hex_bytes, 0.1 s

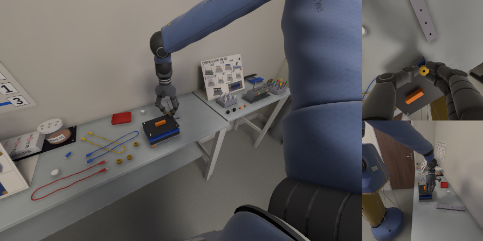R -78 471 609, 1 100 0, 98 -1 -21, 13, tips 0 -18 177, 15 16 178, -15 18 178. Base. Camera 591, 0 66 75, 100 0 0

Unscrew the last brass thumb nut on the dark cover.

7F5800800801805593FFD800800800800800800800800800800800800
